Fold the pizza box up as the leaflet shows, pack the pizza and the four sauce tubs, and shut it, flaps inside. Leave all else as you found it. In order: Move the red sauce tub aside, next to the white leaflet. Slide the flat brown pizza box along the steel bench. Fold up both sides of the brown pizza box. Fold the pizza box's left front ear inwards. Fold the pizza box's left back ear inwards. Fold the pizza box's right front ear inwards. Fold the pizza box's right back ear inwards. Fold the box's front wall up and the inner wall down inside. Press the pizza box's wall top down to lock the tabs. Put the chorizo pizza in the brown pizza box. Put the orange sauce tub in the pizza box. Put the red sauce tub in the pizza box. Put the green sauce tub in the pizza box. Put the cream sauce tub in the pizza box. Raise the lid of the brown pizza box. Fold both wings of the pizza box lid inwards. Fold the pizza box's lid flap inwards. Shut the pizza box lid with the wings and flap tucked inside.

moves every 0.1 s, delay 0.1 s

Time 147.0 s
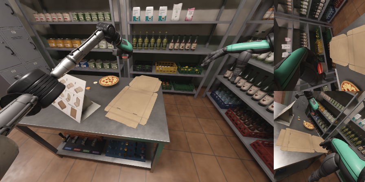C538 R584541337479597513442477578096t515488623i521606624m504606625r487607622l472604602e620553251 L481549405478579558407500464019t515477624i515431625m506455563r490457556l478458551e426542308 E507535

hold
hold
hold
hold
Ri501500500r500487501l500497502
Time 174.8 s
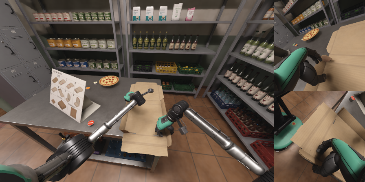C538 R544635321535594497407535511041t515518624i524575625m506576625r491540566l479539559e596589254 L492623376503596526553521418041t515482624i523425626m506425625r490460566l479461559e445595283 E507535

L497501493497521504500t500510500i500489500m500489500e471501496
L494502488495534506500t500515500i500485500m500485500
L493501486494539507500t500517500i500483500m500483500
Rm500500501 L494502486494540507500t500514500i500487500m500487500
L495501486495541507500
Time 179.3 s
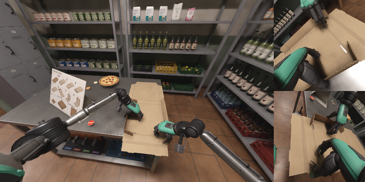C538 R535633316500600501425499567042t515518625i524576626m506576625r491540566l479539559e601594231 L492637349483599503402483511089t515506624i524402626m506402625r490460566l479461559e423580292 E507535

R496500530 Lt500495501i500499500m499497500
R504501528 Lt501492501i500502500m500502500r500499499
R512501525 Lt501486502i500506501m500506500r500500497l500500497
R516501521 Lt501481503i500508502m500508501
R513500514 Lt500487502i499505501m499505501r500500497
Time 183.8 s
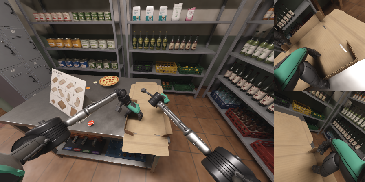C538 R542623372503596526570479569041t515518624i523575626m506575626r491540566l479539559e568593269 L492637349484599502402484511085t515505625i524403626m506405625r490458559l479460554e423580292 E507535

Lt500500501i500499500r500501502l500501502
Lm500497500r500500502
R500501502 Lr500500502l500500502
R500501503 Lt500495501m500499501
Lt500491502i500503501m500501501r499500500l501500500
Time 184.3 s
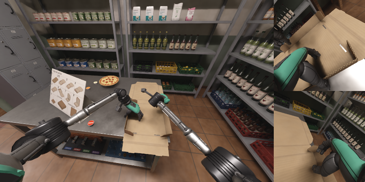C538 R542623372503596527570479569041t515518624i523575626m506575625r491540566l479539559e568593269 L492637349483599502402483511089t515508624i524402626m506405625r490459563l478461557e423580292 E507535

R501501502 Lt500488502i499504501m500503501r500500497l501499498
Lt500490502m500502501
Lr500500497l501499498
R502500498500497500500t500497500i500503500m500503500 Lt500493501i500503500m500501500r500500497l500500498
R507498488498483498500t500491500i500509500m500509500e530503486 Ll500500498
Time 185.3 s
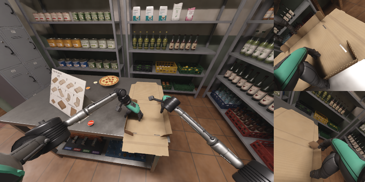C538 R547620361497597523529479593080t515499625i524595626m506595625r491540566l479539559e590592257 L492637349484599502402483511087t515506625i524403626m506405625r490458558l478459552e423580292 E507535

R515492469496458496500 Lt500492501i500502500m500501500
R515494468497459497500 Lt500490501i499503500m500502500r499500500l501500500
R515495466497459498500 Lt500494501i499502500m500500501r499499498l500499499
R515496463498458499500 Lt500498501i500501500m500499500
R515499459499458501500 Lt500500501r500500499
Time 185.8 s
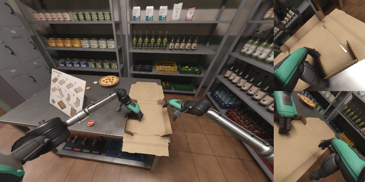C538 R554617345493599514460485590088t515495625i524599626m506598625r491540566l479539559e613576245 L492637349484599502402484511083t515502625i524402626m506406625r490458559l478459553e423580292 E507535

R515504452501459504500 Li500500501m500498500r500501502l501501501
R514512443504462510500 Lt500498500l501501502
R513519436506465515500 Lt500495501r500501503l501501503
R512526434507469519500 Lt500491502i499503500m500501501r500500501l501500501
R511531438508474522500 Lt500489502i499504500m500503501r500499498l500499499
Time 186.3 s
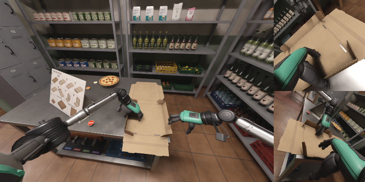C538 R560621319477597510415475546088t515495625i524599626m506599625r491540566l479539559e623564229 L492637349484599502402483511087t515506625i524402626m506404625r490459561l479460555e423580292 E507535

R509544448509481527500 Lt500490501i500503500l500499498
R506555460509488530500 Lt500491502m500502501r500499497l500499498
R502560474508495530500 Lt500494501i500502500r500499497l500499498
R496557486506500527500 Lt500496501m500500501r500500498
R485550494504502522500 Lt500496500i500501500r500501500l501501500
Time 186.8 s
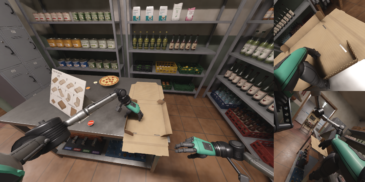C538 R562642295437576513425435514088t515495625i524599626m506599625r491540566l479539559e615578219 L492637349484599502402483511087t515505625i524402626m506405625r490458558l478459553e423580292 E507535

R474540498503502517500e455544516 Lt500497500i500500501m500499500r500501502l501501502
R466523501501501510500 Lt500498500i500499500m500498500r500501503l501501503
R466507503 Lt500500501r500501503
R478489504499499497500 Lr500501503l500501502
R490478504499498495500 Ll500501502
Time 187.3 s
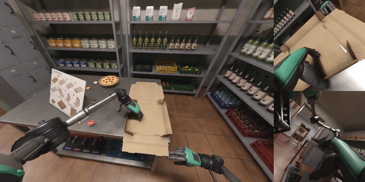C538 R549657294420557517444418512088t515495625i524599626m506598625r491540566l479539559e598597224 L492637349484599502402484511087t515506624i524402626m506405625r490459560l479460555e423580292 E507535

R496471504499497494500 Lt500494501r500500502
R495470504499497493500 Lt501488502i499503501m500502501r500499500l501500500
R495468509500495488500m500505499 Lt502486503i499504501m500503501r500499497l501499498
R495468513501492483500m500506499e525474509 Lt502489503
R496469516502491480500m500506499 Lt501495501i500501500m500501500l500500498
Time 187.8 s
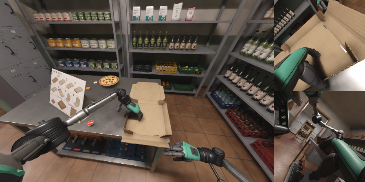C538 R546645296427567513434425510087t515495625i524599626m507596626r491540566l479539559e606590220 L492637349484599502402484511087t514505624i524402626m506404625r490459562l479460556e423580292 E507535

R497469518503491480500 Lt501497501m500500501l500500499
R498468524508491481500 Lm500499501
R499468531513490484500m498501500 Lt501498500i499500500r500500501l500500501
R501476537515486493500
R501486536513483501500m498500500 Lr500500502
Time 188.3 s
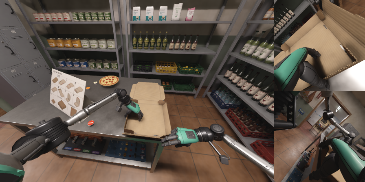C538 R545630306450586512414451490089t515495625i524599626m508601625r491540566l479539559e614580229 L492637349483599502402483511088t513506624i524402626m506404625r490459560l478460554e423580292 E507535

R494494525508487505500 Li500499500l501500501
R486497514504495504500m498499500 Lt501500501l501500501
R482500507502499503500 Lr500500501l501500502
R483500506502502503500m498499500 Lm500498500r500501502
R488500507503509504500t499505501i500499500m499497500e501502492 Lt501495501
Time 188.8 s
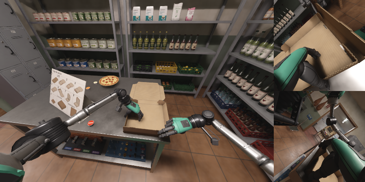C538 R541626316445582515418451469091t516494624i524599626m507600625r491540566l479539559e607585241 L492637349483599502402483511089t514508624i524403626m506405625r490459562l479460556e423580292 E507535

R494500508503517504500t499511502i500497501m500495501r499501498l500500498 Lt502490502i499502501m500501501r500500499l500500499
R498501509503522504500t499515502i500495501m500494501r500500497 Lt502487502i499504501m500503501r500500497l500500498
R497501509503521504500t498508501i500498500m499498500r500500497l501500497 Lt501491502i499503501
R496502509504515499500t498506501m499498500r500500497 Lt501494501m500502500r500500497l500500498
R496503510503509493500r500500497l501501498 Lt501496501i500501500m500501500l500499498
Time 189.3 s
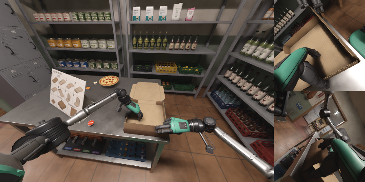C538 R538626320446578533416447488081t518498625i523594627m507596625r490540563l479539557e609586233 L492637349483599502402483511085t514504625i524403626m506405625r490460561l479460555e423580292 E507535

R495505513495504488500t498505500l500500498 Lr500499498
R495506514486502487500t498503500m497499501r500501498l500501498 L499509500t502497501m500499501
R497506514483501488500t497502500i500501500r500501500l500501499 Lt502498501i500500499m500498501r499499501
R498506511484500490500t497501500m498499501l500500501 Lt502498500m500498500l500501501
R498506509485499491500r500500502 Lt501498500i500499500m500497500r500500503l500501502
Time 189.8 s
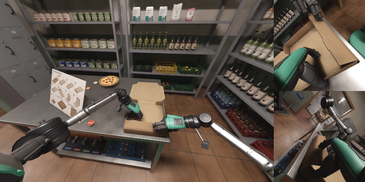C538 R537627324462588527408461498083t517498625i524596626m508597625r490541560l479540554e610583239 L492637349483599502402483511087t514506625i524403626m506406625r490459559l478459553e423580293 E507535

R498506507486498492500t499501500i500501500r500500502l500499502 Ll501501503
R498505505491499495500r500500502l500500502 Lr500501502
Rt499501500r499500502 Lt501500501r500501502
Rt499501500 Lm500497500l500500501
Rt499501500r500500502l501500501 Lr500500502l500500501
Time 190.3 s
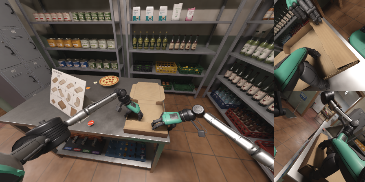C538 R536627325469595510405469501085t516497625i524597626m508597625r490541563l478540557e607582248 L492637349484599502402484511087t514506624i524403626m506406625r490459562l479460556e423580292 E507535

Lt501495501m500498500
R501501501495505492500 Lt501490502i500502501m500501501r500500499
R503496499490512482500 Lt501489502i499503501m500502501r500500497l500500498
R504493495488521477500 Lt501492501m500501500
R504495489491530480500t500499500m498499500l500499501 Lt501494501i500502500r500500497l501499498
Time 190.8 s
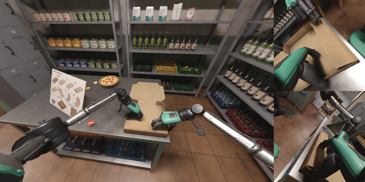C538 R537626325479597506403478509086t515497624i524597626m508599625r490541564l479540558e609580249 L492637349484599502402483511085t514504625i524403626m506405625r490460563l479460557e423580292 E507535

R503499486495536487500t500498500i500501500r500500502 Lt501496501m500500501r500500497l501499498
R502503485497538494500m497495501l500500502 Lt500499501i500501500m500499501r500499498l500499498
R499505486499539499500l500500501 Lt501500500m500498500l500500499
R497507487502539502500m497494502 Li499500500r500499501l500501501
R494509489505539504500m497493502 Lt501495501i500501500m500499500
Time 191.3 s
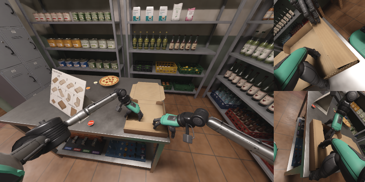C538 R537624318497600503421496562090t515495624i524599626m507602624r490541566l479539560e615574241 L492637349484599502402483511087t514506625i524402626m506406625r490459559l478459554e423580292 E507535

R492510491508538505500
R491510493510536505500m498493501 Li500502500
R490510496511535504500 Lr500500501
R489510499510534503500 Lt500498500i500501500l501500501
R488509500508533501500 Lr500501502
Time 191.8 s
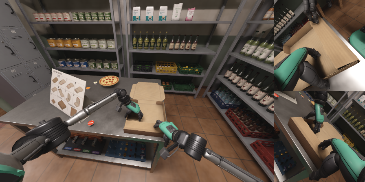C538 R532626314494597522472477593088t515495624i524599626m506598625r490541566l479539560e610586228 L492637349484599502402483511086t515505625i524402625m506406625r490458560l478460555e423580292 E507535

R492507501504525500500 Ll500500502
R496505500501514499500 Lt500499500m500498500r500501502
Rm500497500
R502505500m500498500 Lr500500502l500500501
Rm500499500
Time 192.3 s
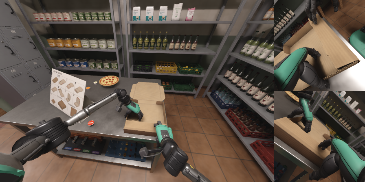C538 R528627315501595532504468595087t515495624i524599626m505597626r490541566l479539560e595599223 L492637349484599502402484511086t515505624i524402625m506406625r490460563l478460557e423580292 E507535

R502505501499500500500t500503500i500499499m500495500
R504505505502500500500t500509500i500493499m500491500 Ll501500501
R505506508506500500500t500511500i500490500m500488500
R505506508507500500500t500511500i500488500m500488501e504498498 Lt500499500
R503506506506501500500t500511500i500488500m500488501e502499498
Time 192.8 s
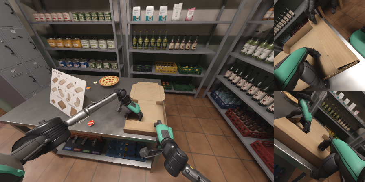C538 R529627316501593536504463593072t515503625i524592625m507590625r490541566l479539560e595599223 L492637349484599502402484511086t515505624i524402625m506406625r490460564l479460558e423580292 E507535

R503506506506501499500t500511500i500489500m500488501
R503506506508501499500t500510500i500488500m499488500
R503506505509500500500t500509500i500495500m499493500
R502507504510500500500t500502500i500495500m499494500
R502507505513501500500t500503500i500497500m499495500
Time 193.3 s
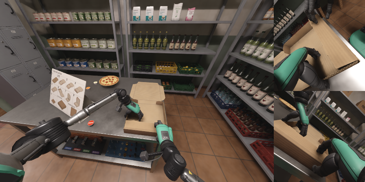C538 R530627320502586550504450586041t515519625i524574626m507577626r490541566l479539560e596599221 L492637349484599502402484511086t515505624i524402625m506406625r490460565l479460558e423580292 E507535

R502506505513501499500i500498500m499498500r500499499
R502506503508500499500t500508498i500496499m500497499r500500498l500500498
R502505502503500500500t501512498i500494499m500495499r500500497l501500497
Rt500501500i500501500m500499501r500500501l500500501
Ri500501500m500501501l500500502
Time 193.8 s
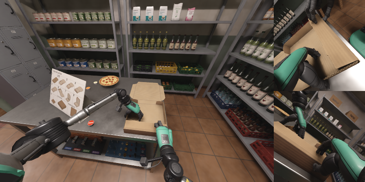C538 R530628321503576564503436576032t515523624i524569625m506572624r490541564l479539558e595599217 L492637349484599502402484511086t515505624i524402625m506406625r490460565l479460558e423580292 E507535

Rt500504499i500499500m500499500r500500501l500500501
Rt500507499m500498500r500500497l501500497
Rt500505499
R501506502492501500500t500507499i500498500m500497500r500500497
R500508502482501500500l500501499
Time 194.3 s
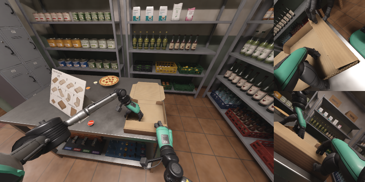C538 R530628321503576565503435576032t515523624i524569625m506572625r490540563l479539557e595599217 L492637349484599502402484511086t515505624i524402625m506406625r490460565l479460558e423580292 E507535

R499510503474500500500i499497499m500496499e498502521
R499510505471499501500t500505499e498501528
R500510506470499501500m500496499r499500500l500500501e495502532
R500509506470500501500i500496500e491502533
R500510505470500500500
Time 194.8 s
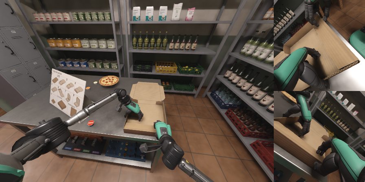C538 R529630322501595533505467594026t515528623i523568624m506570624r490540562l479540556e593600227 L492637349484599502402484511086t515505624i524402625m506406625r490460565l479460558e423580292 E507535

R501511505470499500500
R501513504469499500500
R501513504469500501500
R501512503470500501500
R501511503471500500500
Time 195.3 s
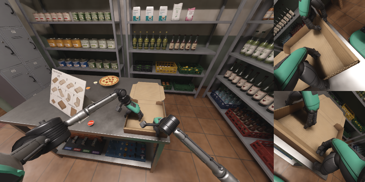C538 R529633323499599485505515599025t515528623i523568625m506568624r490540562l479540557e586601244 L492637349484599502402484511086t515505624i524402625m506406625r490460565l479460558e423580292 E507535

R501509501477499500500
R501506500487499500500t500504499
Rt501506499i500497499m500499500
hold
hold
